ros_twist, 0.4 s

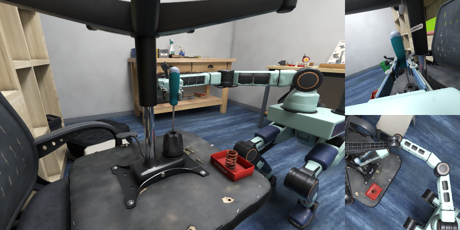R 708 -42 777, 40 92 0, 92 -40 2, 21. Base. Camera 942 390 886, -45 -83 -33, -88 47 0

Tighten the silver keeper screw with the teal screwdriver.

twist: {linear: {x: -0.001, y: 0.006, z: -0.004}, angular: {x: 0.00, y: -0.01, z: -0.20}}
gripper: {position: 0.000}
cmd_vel: {linear: {x: 0.000, y: 0.000}, angular: {z: 0.000}}
